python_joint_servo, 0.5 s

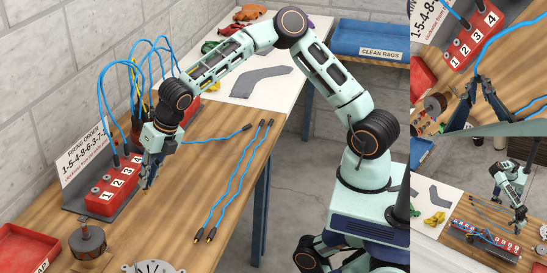R joints -161 -47 -113 94 -58 54 93, 584 251 115, 31 14 -94, -45 -85 -27, 14. Torso joints 312. Base. Camera 52 1094 924, 32 -76 -56, -93 -38 -2
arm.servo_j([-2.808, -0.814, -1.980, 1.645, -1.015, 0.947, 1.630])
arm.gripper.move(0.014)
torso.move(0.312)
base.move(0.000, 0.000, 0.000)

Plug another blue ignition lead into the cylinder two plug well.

arm.servo_j([-2.866, -0.848, -1.969, 1.614, -1.319, 1.019, 1.517])
arm.gripper.move(0.008)
